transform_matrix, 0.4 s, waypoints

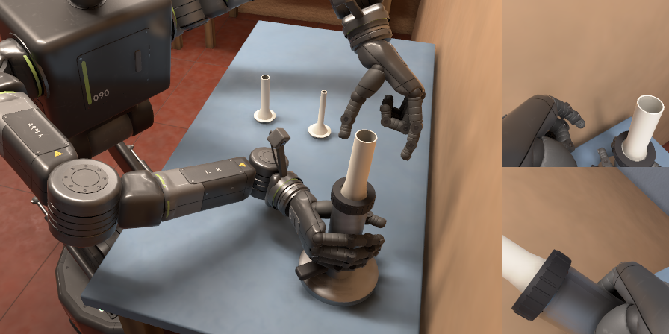R 705 45 113, 89 46 1, 46 -89 0, 19, tips 15 12 124, 22 49 125, 4 44 124, -12 47 122, -28 59 109. L 643 108 228, 14 -54 -83, -97 -26 0, 51, tips 15 -2 125, 15 -92 125, 6 -43 74, -10 -40 66, -21 -39 59. Base. Camera 885 -382 663, -52 51 -68, 71 71 -1
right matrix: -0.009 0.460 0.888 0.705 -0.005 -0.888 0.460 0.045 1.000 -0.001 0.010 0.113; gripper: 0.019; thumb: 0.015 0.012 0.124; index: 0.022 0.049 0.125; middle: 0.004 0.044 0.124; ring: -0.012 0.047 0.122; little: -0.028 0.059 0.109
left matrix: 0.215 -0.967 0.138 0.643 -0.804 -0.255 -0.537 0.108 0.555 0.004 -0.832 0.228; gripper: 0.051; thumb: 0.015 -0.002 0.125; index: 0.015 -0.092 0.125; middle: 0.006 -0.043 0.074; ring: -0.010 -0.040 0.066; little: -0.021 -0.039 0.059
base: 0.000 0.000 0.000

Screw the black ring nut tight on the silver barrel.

right matrix: 0.003 0.456 0.890 0.707 -0.023 -0.890 0.456 0.044 1.000 -0.022 0.008 0.115; gripper: 0.004; thumb: 0.017 0.017 0.124; index: 0.020 0.041 0.122
left matrix: 0.214 -0.967 0.139 0.643 -0.804 -0.255 -0.538 0.108 0.555 0.004 -0.832 0.229; thumb: 0.015 -0.001 0.125
